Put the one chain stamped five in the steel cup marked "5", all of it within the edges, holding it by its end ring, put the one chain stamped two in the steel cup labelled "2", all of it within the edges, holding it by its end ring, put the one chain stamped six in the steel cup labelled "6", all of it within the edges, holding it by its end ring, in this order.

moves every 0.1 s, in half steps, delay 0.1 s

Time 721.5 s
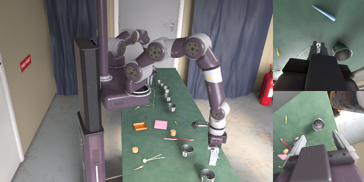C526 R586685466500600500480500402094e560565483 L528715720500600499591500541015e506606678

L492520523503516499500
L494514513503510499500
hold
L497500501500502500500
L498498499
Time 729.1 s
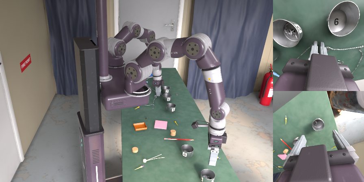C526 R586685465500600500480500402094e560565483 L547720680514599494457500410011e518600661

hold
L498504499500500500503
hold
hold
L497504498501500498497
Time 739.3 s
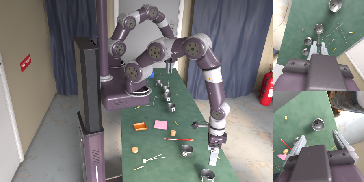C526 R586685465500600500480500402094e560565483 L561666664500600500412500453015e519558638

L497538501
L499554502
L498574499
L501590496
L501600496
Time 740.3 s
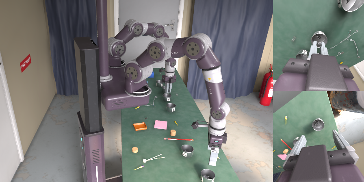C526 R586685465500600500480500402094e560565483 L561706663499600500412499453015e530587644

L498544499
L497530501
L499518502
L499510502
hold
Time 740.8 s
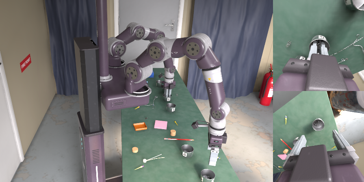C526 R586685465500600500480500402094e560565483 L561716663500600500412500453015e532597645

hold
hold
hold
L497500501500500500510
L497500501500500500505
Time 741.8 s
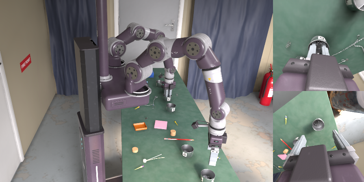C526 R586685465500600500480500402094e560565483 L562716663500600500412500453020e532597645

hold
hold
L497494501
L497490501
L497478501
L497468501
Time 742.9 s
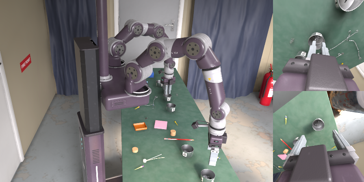C526 R586685465500600500480500402094e560565483 L559706660501600501410501457020e531587644

L447492439500532500504
L438498430500536500500
L438500428499538502500
L438508428499538502500
Re499500502 L438518430497536501500e510504471
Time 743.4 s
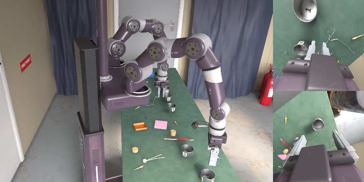C526 R586685465500600500480500402094e560565483 L546704643500600501401500486024e528580636

Re498502503 L446538440497532501500e526524479
L457552452500526500500e530544484
L469546470500516500500e523542487
L482526483500508500500
L492510494
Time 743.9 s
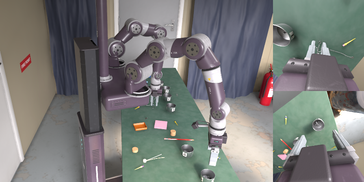C526 R586685465500600500480500402094e559566484 L535714630500600501400500509024e533586630

L496502499498502499500
hold
L499500502500500500500
hold
hold
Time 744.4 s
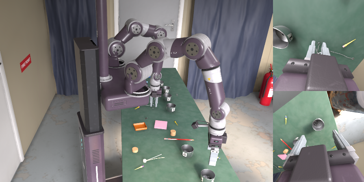C526 R586685465500600500480500402094e559566484 L535715630500600500401500510024e534588630

L488502507500500500497
L481506514
L480510516500500500497
L485514512
L491514506500500500497
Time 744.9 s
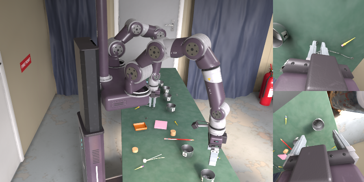C526 R586685465500600500480500402094e559566484 L532717632500600500401500510018e533589632

L496514502
L500510500
L498508499
L497504501
L497504501
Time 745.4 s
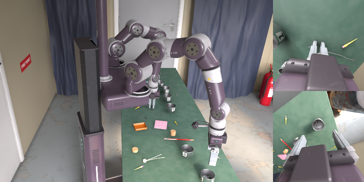C526 R586685465500600500480500402094e559566484 L531720633500600501401500510015e533593633

hold
hold
L497504493
L494504484
L493506471
L490504460
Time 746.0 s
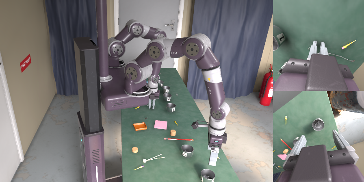C526 R586685465500600500480500402094e559566484 L531720631500600501401500510015e534593632

L487504451
L488506449
L490506450
L486506452
L489504462
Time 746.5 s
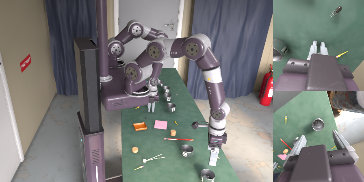C526 R586685465500600500480500402094e559566484 L530720618500600501401500510015e536593620

L491506470
L497500501500500500500
hold
hold
hold
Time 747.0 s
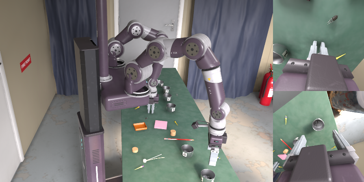C526 R586685465500600500480500402094e559566484 L529720616500600502401500510015e536593616

hold
hold
L499500502497500501500
L498502499
L497502493497500501500
L496502485
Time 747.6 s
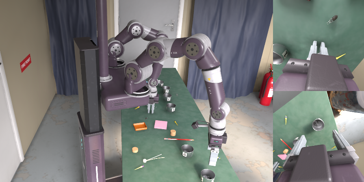C526 R586685465500600500480500402094e559566484 L529720616500600501400500510015e536593616

L494502479
L494502479
L496502485
L495500489
L496494495
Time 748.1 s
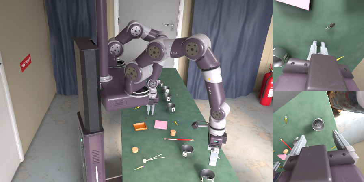C526 R586685465500600500480500402094e559566484 L529720611500600500401500510015e537593612

L497490498
hold
L497496501
hold
hold
L497478501
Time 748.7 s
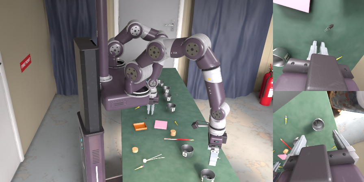C526 R586685465500600500480500402094e559565484 L528719610500600500401500510015e536592611

L498456503
L502436516
L503422531500500500540
L506414552500500500540
L510414569500500500540
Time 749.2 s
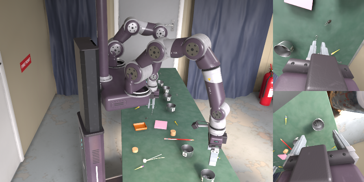C526 R586685465500600500480500402094e559566484 L529706613500600500401500510033e533579614

L512418580500500500539
L512424580
L510442564
L509460544
L507468536
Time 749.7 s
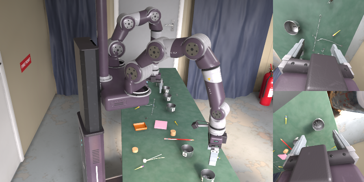C526 R586685465500600500480500402094e559566484 L532687632500600500401500510094e522560628

L504470534
L503472535
L503468543
L508460553
L507462550
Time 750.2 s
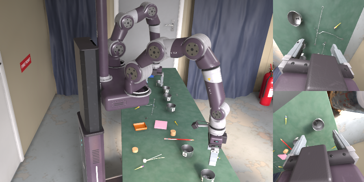C526 R586685465500600500480500402094e559566484 L534679641500600500401500510094e516554632

L503474538
L500486522
hold
hold
hold
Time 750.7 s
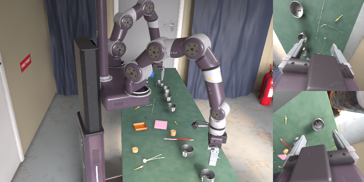C526 R586685465500600500480500402094e559566484 L535673649500600500401500510094e512551635

hold
hold
L497500501
hold
hold
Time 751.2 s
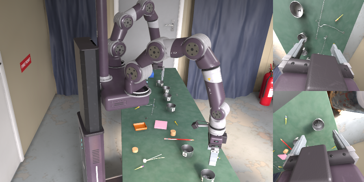C526 R586685465500600500480500402094e559566484 L535673649500600500401500510094e512551635

hold
hold
hold
hold
hold
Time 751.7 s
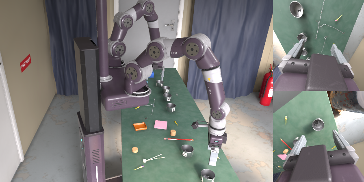C526 R586685465500600500480500402094e559566484 L535673649500600500401500510094e512551635

done
